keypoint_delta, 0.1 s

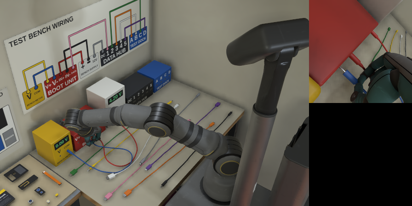R -228 961 990, -12 99 -4, 59 10 80, 0, tips 14 34 90, 16 45 92, 6 37 53. Base. Camera 995, 1 61 80, 100 -2 0

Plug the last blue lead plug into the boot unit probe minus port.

R497499503499501500499501501t504517489i504484488m500500500 B500500500
